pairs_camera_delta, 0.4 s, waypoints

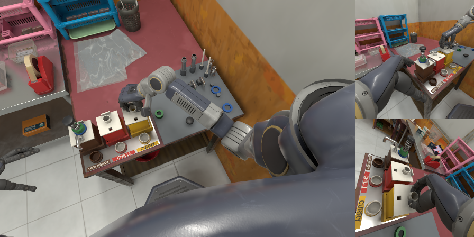R -184 -40 701, -11 42 90, -98 -20 -3, 22, tips 15 26 124, 24 62 125, 6 63 125, -10 43 56, -22 42 51. L -464 163 555, 55 11 83, 8 98 -18, 96, tips 15 12 123, 21 -106 124, 4 -106 125, -13 -107 122, -28 -104 102. Base. Head -22 64. Camera 763, 0 -44 -90

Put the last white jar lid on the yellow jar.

R: position x=+1 y=+4 z=+7 rotation rx=-2.1 ry=+4.2 rz=-2.0 grip=-15 thumb thumb_x=+1 thumb_y=+15 thumb_z=-4 index index_x=-1 index_y=-6 index_z=-2 middle middle_x=+1 middle_y=-7 middle_z=-2 ring ring_x=+0 ring_y=-1 ring_z=+0 little little_x=+0 little_y=+0 little_z=+1 | L: position x=+0 y=+0 z=+0 | base forward=+0 left=+0 turn_left=+0.0
